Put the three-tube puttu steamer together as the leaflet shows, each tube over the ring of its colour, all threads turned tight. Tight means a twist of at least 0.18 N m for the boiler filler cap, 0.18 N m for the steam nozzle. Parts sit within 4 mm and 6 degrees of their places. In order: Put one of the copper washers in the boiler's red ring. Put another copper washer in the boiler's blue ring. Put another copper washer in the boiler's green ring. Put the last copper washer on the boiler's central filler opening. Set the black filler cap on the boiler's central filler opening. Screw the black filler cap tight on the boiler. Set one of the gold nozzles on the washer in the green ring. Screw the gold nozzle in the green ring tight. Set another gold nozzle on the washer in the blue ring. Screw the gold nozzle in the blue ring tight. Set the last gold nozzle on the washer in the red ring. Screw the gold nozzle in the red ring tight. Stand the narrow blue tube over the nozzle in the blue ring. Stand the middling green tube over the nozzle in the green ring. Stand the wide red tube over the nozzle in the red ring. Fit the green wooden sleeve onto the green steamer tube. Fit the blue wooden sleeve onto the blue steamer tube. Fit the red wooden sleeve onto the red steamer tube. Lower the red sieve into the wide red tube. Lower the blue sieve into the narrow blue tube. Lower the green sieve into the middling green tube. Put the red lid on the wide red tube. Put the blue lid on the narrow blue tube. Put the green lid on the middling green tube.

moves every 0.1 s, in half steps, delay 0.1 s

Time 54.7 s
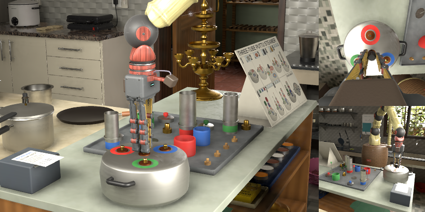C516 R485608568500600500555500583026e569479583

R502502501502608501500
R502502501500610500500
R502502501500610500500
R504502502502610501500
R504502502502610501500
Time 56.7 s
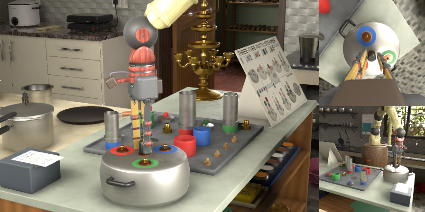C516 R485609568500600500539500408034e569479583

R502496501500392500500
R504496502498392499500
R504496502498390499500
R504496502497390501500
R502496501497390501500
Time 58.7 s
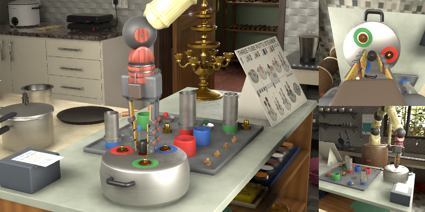C516 R484609568501600500403501526034e569479583

R504496500499390502500
R504496500500390500500
R504496502498390499500
R502496501498390499500
R502496501500390500500
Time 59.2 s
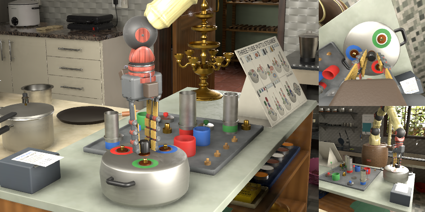C516 R484608568500600500427500431034e569479583

R504496502499394502500
R504496500497414501500
R504496502498438499500
R502496501500466500500
hold
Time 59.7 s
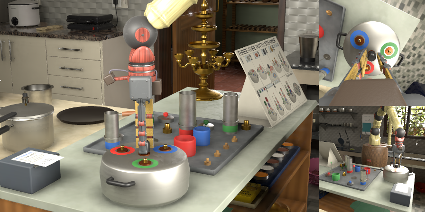C516 R484608568500600500496500400034e569479583

hold
R504496500500500500486
hold
R504496502
hold
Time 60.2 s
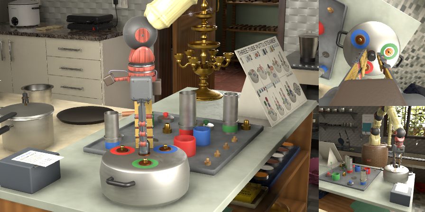C516 R484609568500600500498500400034e569479583

hold
hold
hold
hold
hold
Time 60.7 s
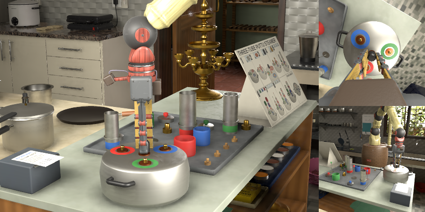C516 R484609568500600500498500400025e569479583

hold
R503496499500546500500
R503496499502590501500
R504496500502608501500
R503496499502610501500
R503496499502612501500
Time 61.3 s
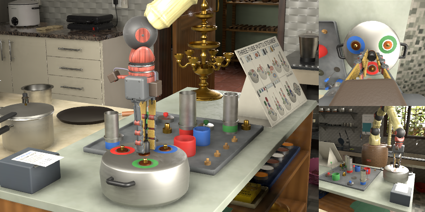C516 R484609568500600500449500414025e569479583

R503496499502612501500
R503496499500610500500
R503496499500610500500
R503496499500610500500
R503496499502612501500
